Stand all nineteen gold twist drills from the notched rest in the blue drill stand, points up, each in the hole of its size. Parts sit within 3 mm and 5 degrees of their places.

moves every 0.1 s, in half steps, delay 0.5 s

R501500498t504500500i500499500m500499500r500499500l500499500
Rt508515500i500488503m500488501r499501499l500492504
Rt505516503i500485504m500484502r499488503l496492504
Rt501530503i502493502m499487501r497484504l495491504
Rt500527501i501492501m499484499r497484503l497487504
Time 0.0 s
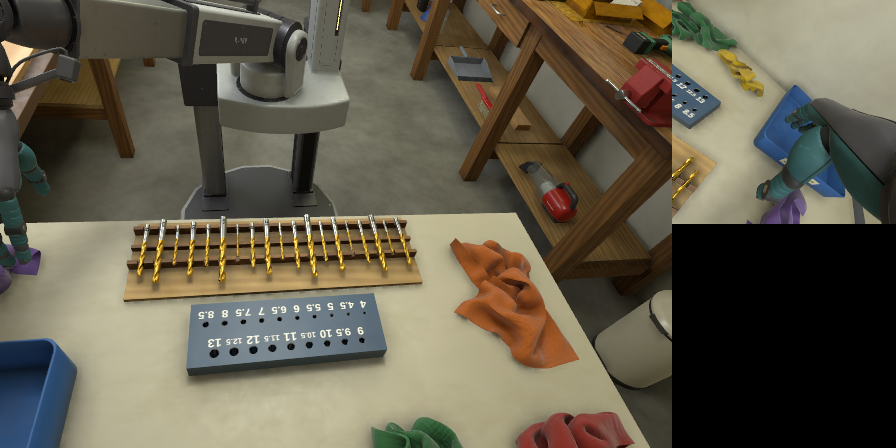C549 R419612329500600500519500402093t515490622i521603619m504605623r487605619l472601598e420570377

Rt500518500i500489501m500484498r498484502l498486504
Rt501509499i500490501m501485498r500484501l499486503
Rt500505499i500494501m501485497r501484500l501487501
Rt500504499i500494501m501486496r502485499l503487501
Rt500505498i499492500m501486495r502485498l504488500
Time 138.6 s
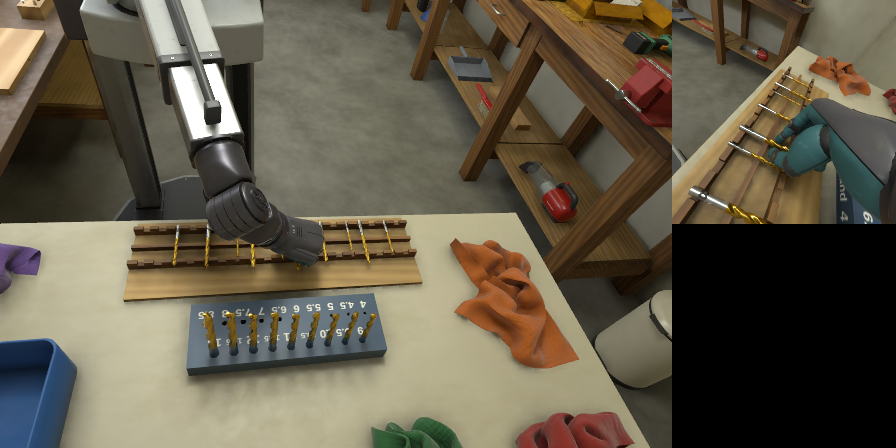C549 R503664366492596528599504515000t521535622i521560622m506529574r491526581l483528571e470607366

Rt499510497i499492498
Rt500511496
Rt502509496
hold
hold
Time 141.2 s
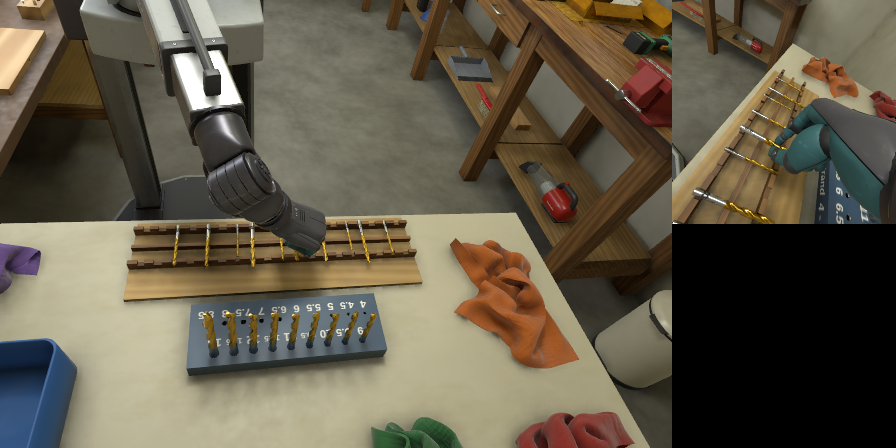C549 R502656365490597521599508511000t521537623i521556621m506529574r491526581l483528571e470597370

R475480460465516512500
R474482462467516513500
R472482461465516512500
R471482463465514512500
R471484463465514512500
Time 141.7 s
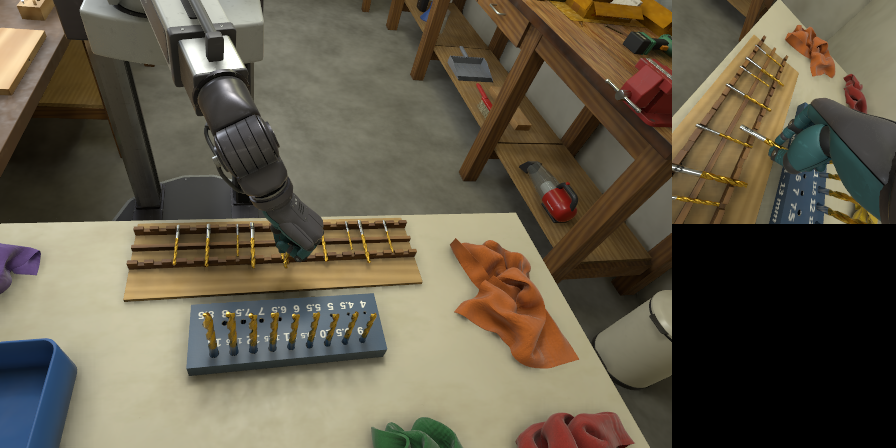C549 R499650354480598493598519493000t521537623i521556621m506529574r491526581l483528571e470589378

R471484463465514512500
R468486462465516512500
R468486462465516512500
R468488462465516514500
R469488464465516514500
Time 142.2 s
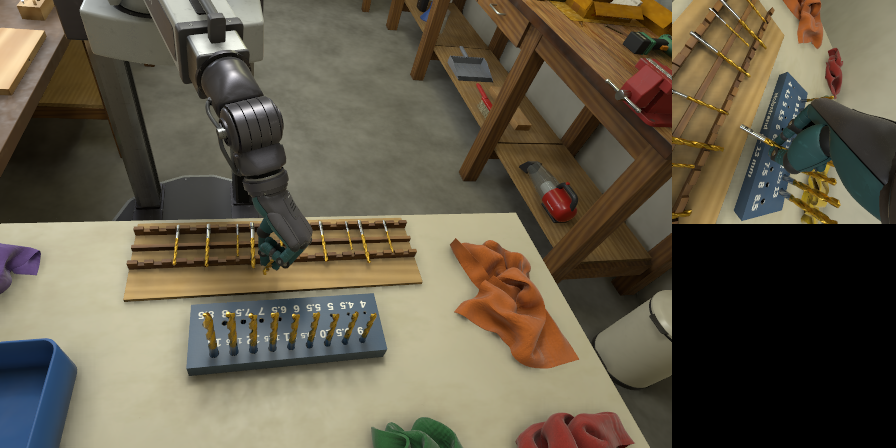C549 R491644342466587466592525471000t521537623i521556621m506529574r491526581l483528571e470587385

R465490467467516513500
R462490470467516513500
R461492472465516514500
R465498480465516514500
R470502488467514513500
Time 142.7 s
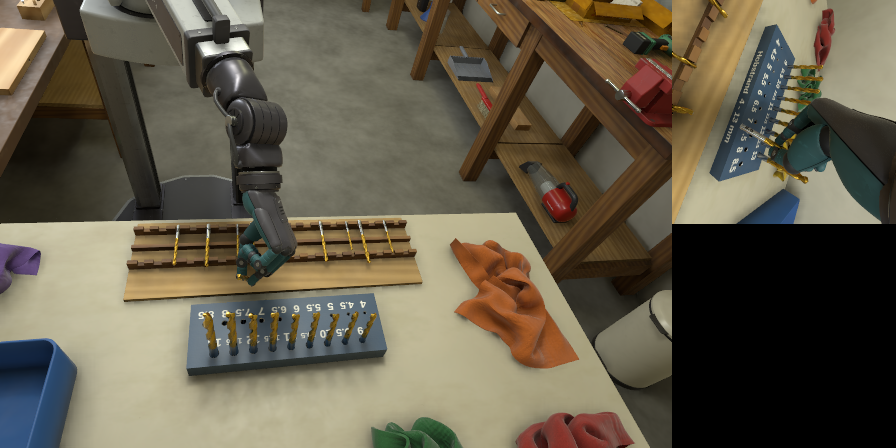C549 R483640332451569447584523451000t521537623i521556621m506529574r491526581l483528571e471590390

R478506496470512510500
R485506499477510508500
R492504499
R496502499497502503500
hold
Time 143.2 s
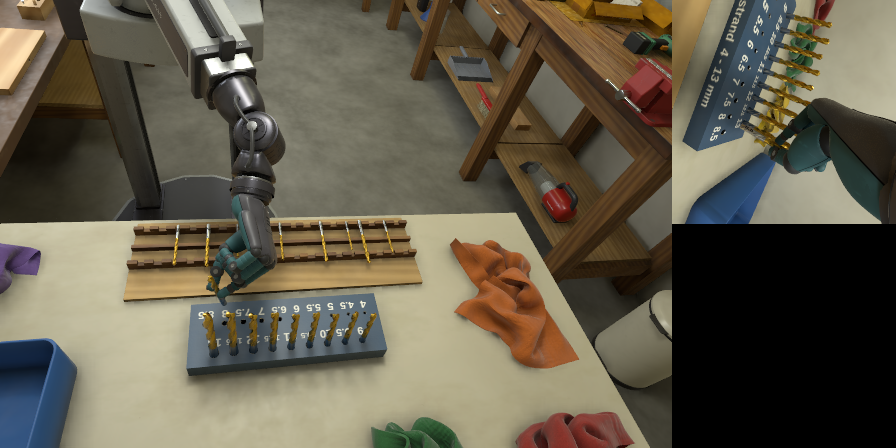C549 R475636325438547438575515436000t521537623i521556621m506529574r491526581l483528571e471599392

hold
R494506498
R493514495497500501500
R491526495497500503500
R491532495
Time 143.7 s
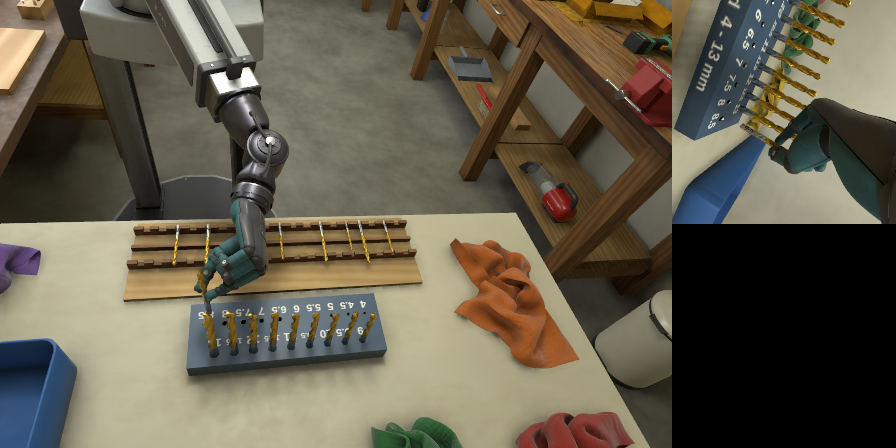C549 R471637324430531436569508428000t521537623i521556621m506529574r491526581l483528571e473606394

R493532495499500502500
R497530497
R499522497
R498514499
hold
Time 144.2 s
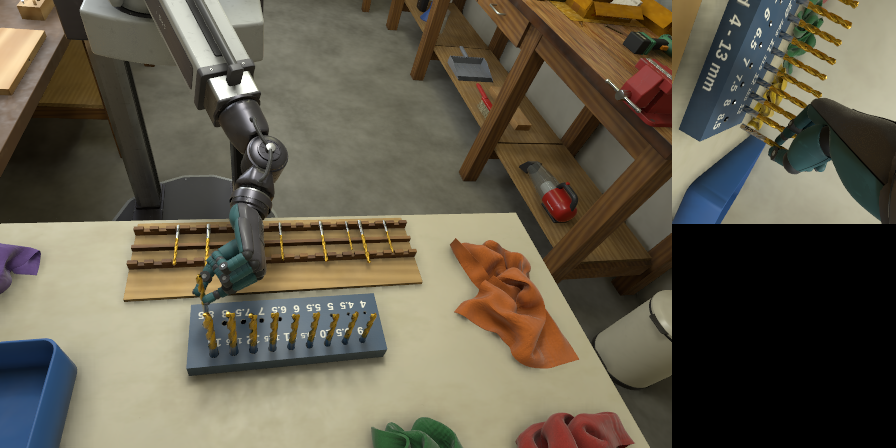C549 R470640324429529435569507428000t521537623i521556621m506529574r491526581l483528571e473609394

hold
hold
R499506497
R499514497503500499500
R499518497
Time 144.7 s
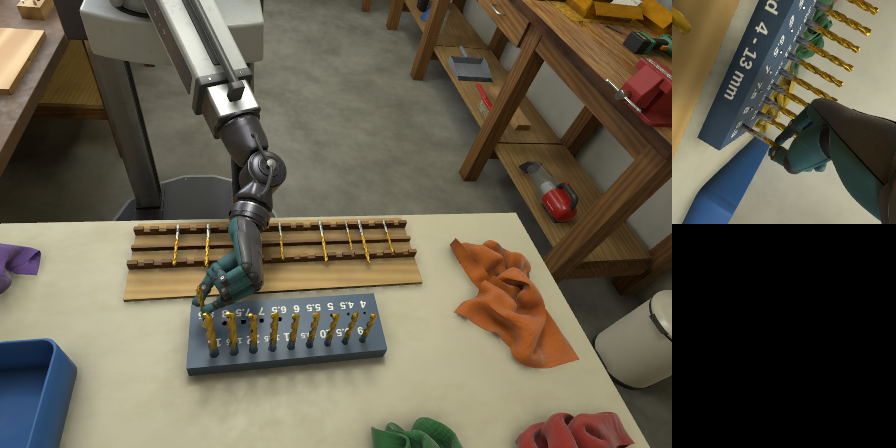C549 R469646324429528435569508428000t521537623i521556621m506529574r491526581l483528571e472615393

R499520497
R499518497
R496512499
hold
hold
R501500498
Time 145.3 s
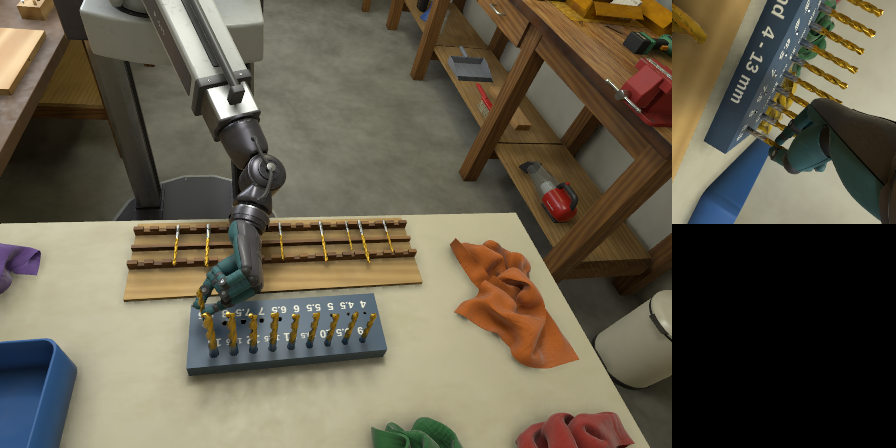C549 R469649324429528436569508428000t521537623i521556621m506529574r491526581l483528571e473617393

hold
R499500497
hold
hold
hold
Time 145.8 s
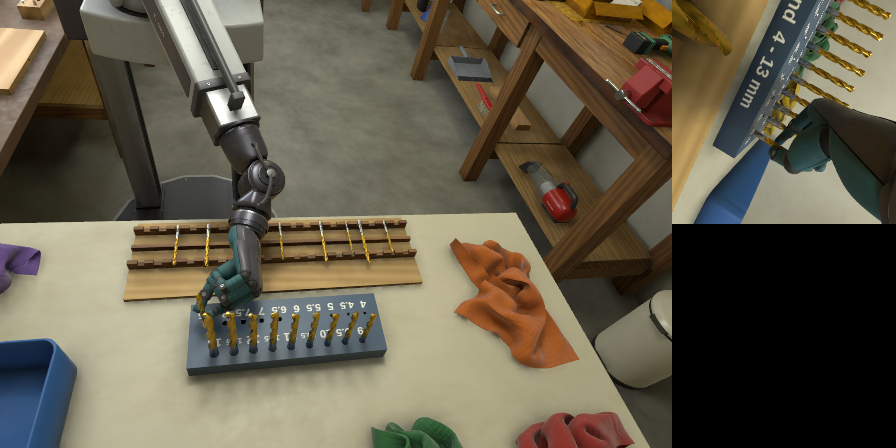C549 R469651324429528436569508428000t522537623i521556621m506529574r491526581l483528571e472619393

R497500497
hold
hold
hold
Rt501493500i500506502
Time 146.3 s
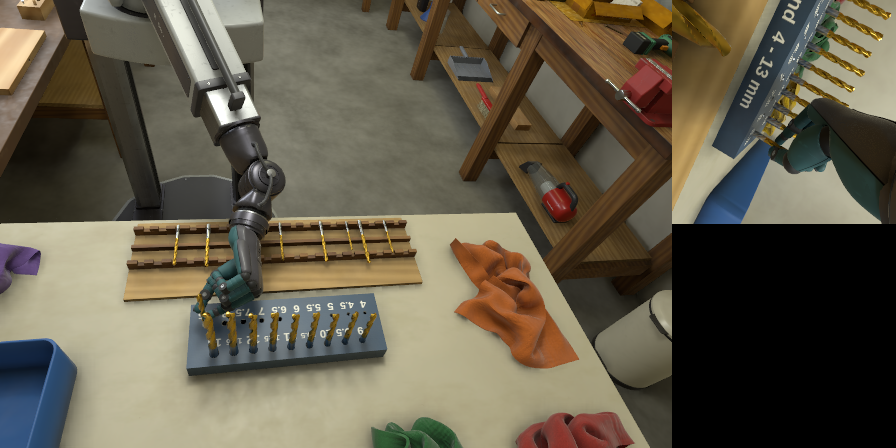C549 R469651324429529436569508428000t522537623i521556621m506529574r491526581l483528571e473619393

R498500499t502490499i500508501
Rt503488499i499508501
Rt500497500i500502501
Rt498504501i500498500
Rt497507500i501497499
Rt498506500i500497500
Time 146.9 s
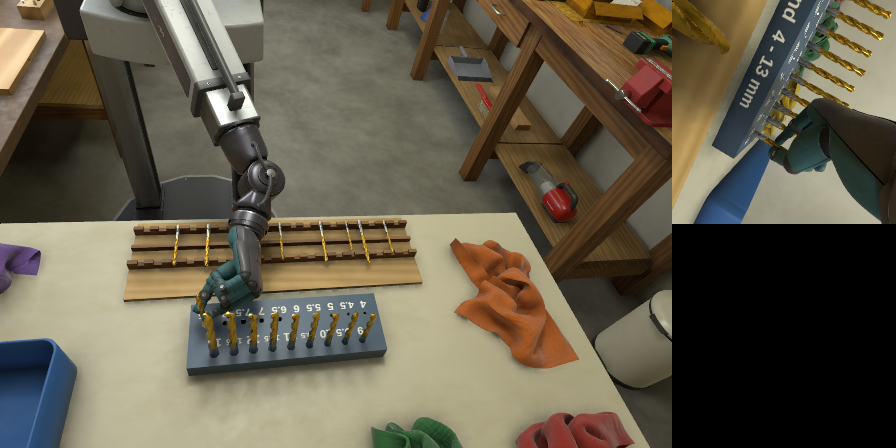C549 R469651323429529436569508428000t522536623i521557622m506529574r491526581l483528571e472619393

hold
Ri500498500
Ri501500500
Ri500501500
Ri500501500
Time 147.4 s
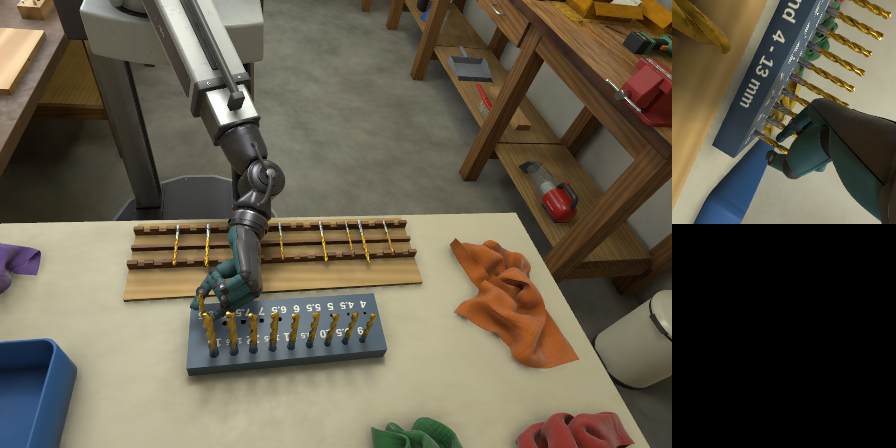C549 R469651324429529436569508428000t522532623i521561623m506529574r491526581l483528571e472619393

hold
R502498501
R507494505503500499500
R515488510510496497500i500499500
R522482515517492494500
R526480516526488489500i500499500
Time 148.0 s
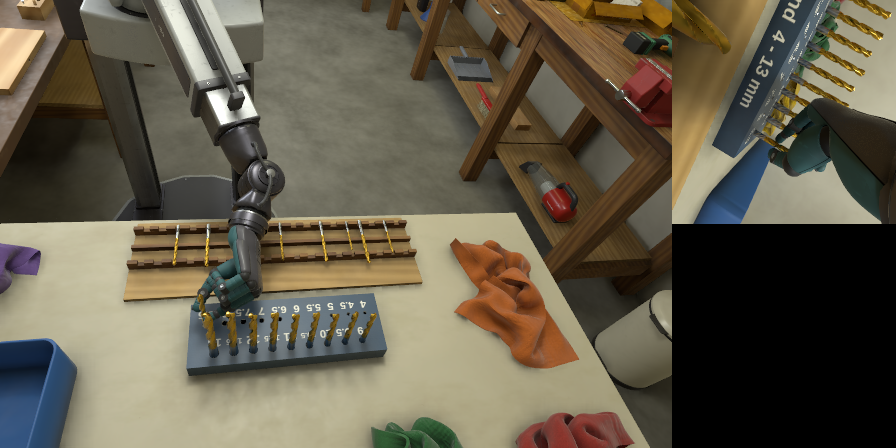C549 R469651324429529436569508428000t521535623i521560622m506529574r491526581l483528571e472619393

R528478515533486487500i500501500
R528476515535484488500i500501500
R527478515533484487500
R527478515534484485500
R526482516535484486500
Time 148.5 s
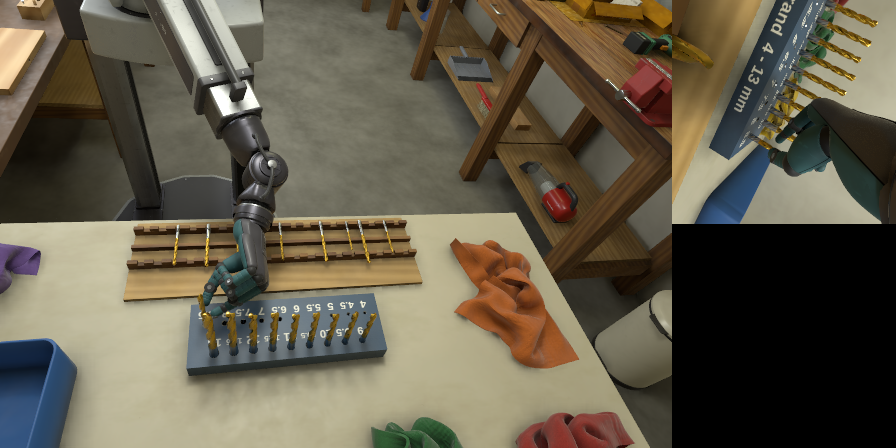C549 R472649326431534436571511430000t521535623i521560622m506529574r491526581l483528571e473614394

R524488520535484486500i500499500
R520496525535484486500
R513504528535484486500
R503510531535484486500
R496516533535486486500i500501500
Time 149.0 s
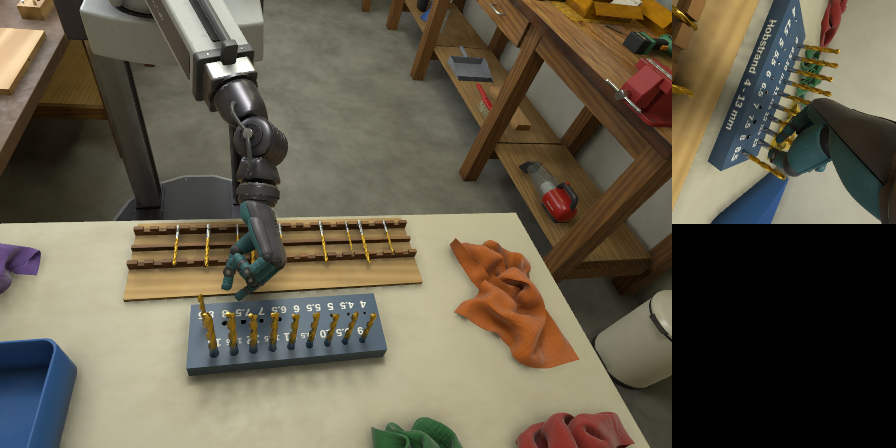C549 R480644331445559441581521445000t521535623i521560622m506529574r491526581l483528571e471598393

R493518534537486487500
R492518533537484488500
R489518534537484487500
R488520536535484486500i500499500
R487520538537484488500
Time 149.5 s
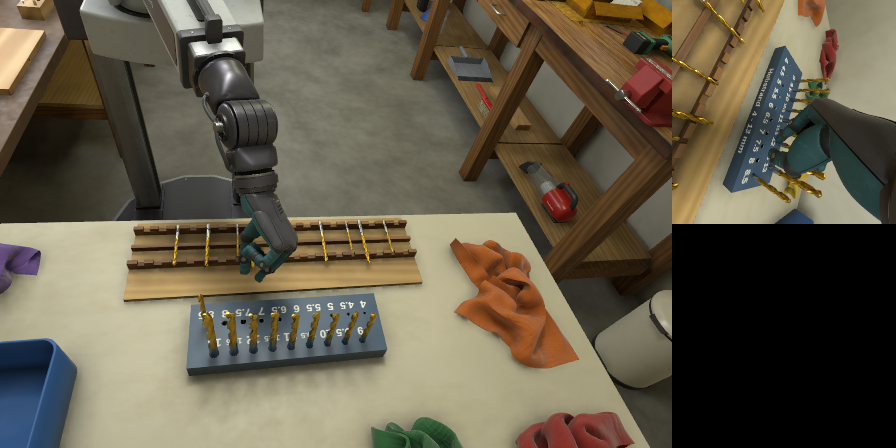C549 R485644338461581456590525465000t521535623i521560622m506529574r491526581l483528571e467589388

R487522538537484488500
R488522536537486488500
R486524535537486488500i500501500
R487526534537484488500
R488526525537484487500
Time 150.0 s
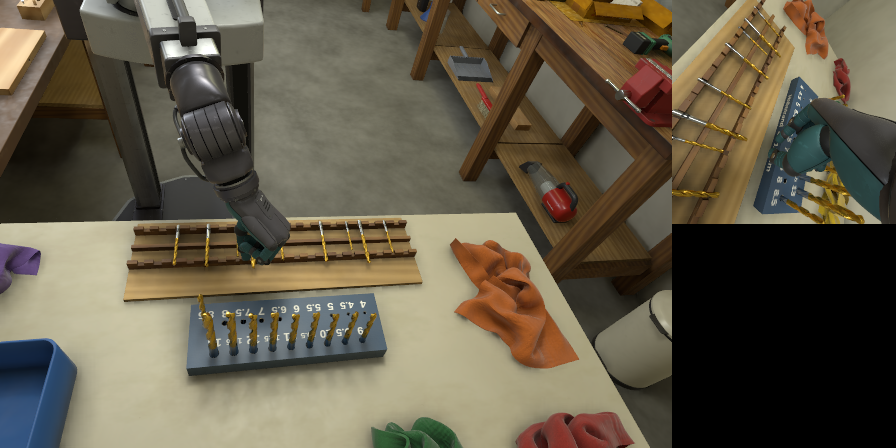C549 R484649348476595479597521485000t521535623i521560622m506529574r491526581l483528571e459589381

R491524518537486488500
R492520510531488491500i500499500
R496514505524490494500
R496508500514494497500
R498504499
